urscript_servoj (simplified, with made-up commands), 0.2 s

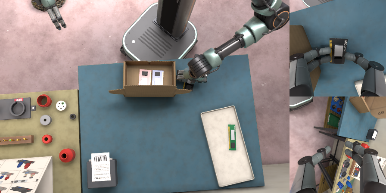R joints 2 22 112 54 -89 -51, 471 -194 1033, 26 55 -79, 33 72 61, 36, tips 0 -27 146, 12 26 146, -12 25 146. L joints -32 38 118 32 -81 -43, 263 363 882, 0 0 -100, -50 87 0, 30, tips 0 24 130, 12 -23 131, -12 -23 131. Torso joints 872. Base. Camera 604 388 2161, -11 -10 -99, -66 75 0
right: servoj([0.0292, 0.3862, 1.9625, 0.9482, -1.5550, -0.8835])
right: rq_move(183)
right: set_thumb([0.000, -0.027, 0.146])
right: set_index([0.012, 0.026, 0.146])
right: set_middle([-0.012, 0.025, 0.146])
left: servoj([-0.5547, 0.6677, 2.0524, 0.5604, -1.4113, -0.7550])
left: rq_move(195)
left: set_thumb([0.000, 0.024, 0.130])
left: set_index([0.012, -0.023, 0.131])
left: set_middle([-0.012, -0.023, 0.131])
set_torso([0.872])
set_base([0.000, 0.000, 0.0000])

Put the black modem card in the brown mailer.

right: servoj([0.0280, 0.3873, 1.9642, 0.9488, -1.5543, -0.8827])
right: rq_move(182)
right: set_thumb([0.000, -0.028, 0.145])
right: set_index([0.012, 0.025, 0.146])
right: set_middle([-0.012, 0.026, 0.146])
left: servoj([-0.5727, 0.6412, 2.0382, 0.5130, -1.3747, -0.7680])
left: rq_move(194)
left: set_middle([-0.012, -0.023, 0.130])
set_base([0.000, 0.000, -0.0001])
